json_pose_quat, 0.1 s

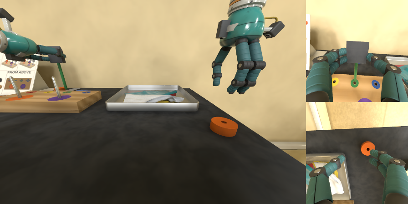R 457 -188 111, 1 1 -100, -100 0 -1, 61, tips 0 -39 146, 12 39 147, -12 39 147. L 623 385 190, 99 0 -16, 1 -100 1, 44, tips 0 31 146, 12 -30 147, -12 -31 147. Base. Head 0 20. Camera 192 0 157, 94 0 -34, 0 -100 0
{"right": {"position": [0.457, -0.188, 0.111], "rotation": [0.007, -0.706, 0.708, -0.001], "gripper": 0.061, "thumb": [0.000, -0.039, 0.146], "index": [0.012, 0.039, 0.147], "middle": [-0.012, 0.039, 0.147]}, "left": {"position": [0.623, 0.385, 0.190], "rotation": [0.002, 0.762, 0.006, 0.648], "gripper": 0.044, "thumb": [0.000, 0.031, 0.146], "index": [0.012, -0.030, 0.147], "middle": [-0.012, -0.031, 0.147]}, "base": [0.000, 0.000, 0.000], "head": [0.001, 0.350]}

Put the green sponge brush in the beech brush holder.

{"right": {"rotation": [0.006, -0.706, 0.708, -0.001]}, "left": {"position": [0.623, 0.384, 0.183], "rotation": [0.003, 0.763, 0.007, 0.647], "gripper": 0.030, "thumb": [0.000, 0.014, 0.141], "index": [0.012, -0.016, 0.143], "middle": [-0.012, -0.016, 0.144]}}
